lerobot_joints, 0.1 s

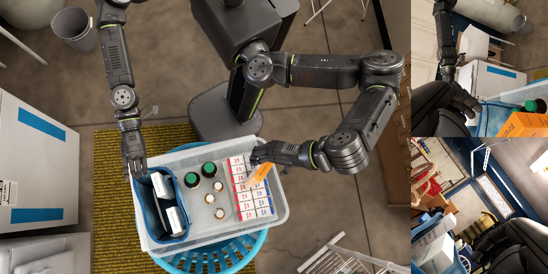R joints 115 -6 -112 75 -149 2 -100, 511 279 1310, 34 54 -77, 11 79 61, 37, tips 16 9 105, 18 56 105, 3 61 105, -10 66 102, -29 100 76. L joints 62 143 -42 109 157 -80 -89, 215 455 1402, 40 19 -90, -44 90 0, 64, tips 13 -1 104, 18 -77 106, 3 -77 105, -10 -78 102, -23 -78 90. Torso joints 865. Camera 400 470 2136, -11 -21 -97, -86 50 -1
{"right_j1.pos": 115.2, "right_j2.pos": -5.7, "right_j3.pos": -112.0, "right_j4.pos": 75.0, "right_j5.pos": -149.4, "right_j6.pos": 1.7, "right_j7.pos": -100.2, "right_grip.pos": 46, "right_thumb_x.pos": 16.2, "right_thumb_y.pos": 9.3, "right_thumb_z.pos": 104.7, "right_index_x.pos": 17.7, "right_index_y.pos": 56.2, "right_index_z.pos": 105.0, "right_middle_x.pos": 3.4, "right_middle_y.pos": 61.2, "right_middle_z.pos": 105.4, "right_ring_x.pos": -10.5, "right_ring_y.pos": 66.4, "right_ring_z.pos": 101.9, "right_little_x.pos": -29.4, "right_little_y.pos": 100.1, "right_little_z.pos": 75.9, "left_j1.pos": 61.6, "left_j2.pos": 143.1, "left_j3.pos": -41.9, "left_j4.pos": 109.1, "left_j5.pos": 157.1, "left_j6.pos": -80.1, "left_j7.pos": -88.9, "left_grip.pos": 79, "left_thumb_x.pos": 12.7, "left_thumb_y.pos": -0.9, "left_thumb_z.pos": 104.5, "left_index_x.pos": 17.5, "left_index_y.pos": -77.5, "left_index_z.pos": 105.7, "left_middle_x.pos": 3.5, "left_middle_y.pos": -77.4, "left_middle_z.pos": 105.2, "left_ring_x.pos": -10.4, "left_ring_y.pos": -78.4, "left_ring_z.pos": 102.1, "left_little_x.pos": -22.8, "left_little_y.pos": -78.4, "left_little_z.pos": 90.5, "t1.pos": 865.4}

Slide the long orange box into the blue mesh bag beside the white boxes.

{"right_j1.pos": 115.0, "right_j2.pos": -5.7, "right_j3.pos": -111.9, "right_j4.pos": 74.9, "right_j5.pos": -149.5, "right_j6.pos": 1.8, "right_j7.pos": -100.3, "right_grip.pos": 46, "right_thumb_x.pos": 15.5, "right_thumb_y.pos": 9.0, "right_thumb_z.pos": 104.4, "right_index_x.pos": 17.7, "right_index_y.pos": 56.3, "right_index_z.pos": 105.0, "right_middle_x.pos": 3.3, "right_middle_y.pos": 61.9, "right_middle_z.pos": 105.5, "right_ring_x.pos": -10.5, "right_ring_y.pos": 67.0, "right_ring_z.pos": 102.4, "right_little_x.pos": -29.3, "right_little_y.pos": 100.2, "right_little_z.pos": 75.9, "left_j1.pos": 61.6, "left_j2.pos": 142.7, "left_j3.pos": -42.3, "left_j4.pos": 109.0, "left_j5.pos": 156.7, "left_j6.pos": -79.8, "left_j7.pos": -89.0, "left_grip.pos": 79, "left_thumb_x.pos": 12.9, "left_thumb_y.pos": -1.3, "left_thumb_z.pos": 104.4, "left_index_x.pos": 17.6, "left_index_y.pos": -77.6, "left_index_z.pos": 105.8, "left_middle_x.pos": 3.5, "left_middle_y.pos": -78.1, "left_middle_z.pos": 105.2, "left_ring_x.pos": -10.4, "left_ring_y.pos": -77.7, "left_ring_z.pos": 102.1, "left_little_x.pos": -22.9, "left_little_y.pos": -79.1, "left_little_z.pos": 90.5, "t1.pos": 865.4}
